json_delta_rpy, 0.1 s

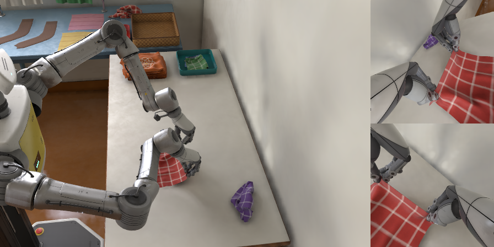R 684 32 67, -9 -1 -100, 99 8 -9, 0, tips 18 47 135, 27 55 136, 6 56 136, -11 51 131. L 682 194 66, -9 5 -99, -83 54 10, 0, tips 17 -42 135, 24 -52 135, 6 -50 135, -11 -51 131. Base. Camera 514 -995 1288, 11 73 -68, 99 -13 2

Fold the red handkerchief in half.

{"right": {"position": {"x": 8.6, "y": -0.2, "z": -5.8}, "rotation": {"roll": -0.1, "pitch": 0.2, "yaw": 0.2}}, "left": {"position": {"x": 8.6, "y": -0.2, "z": -6.4}, "rotation": {"roll": 0.3, "pitch": 0.1, "yaw": -1.6}}}
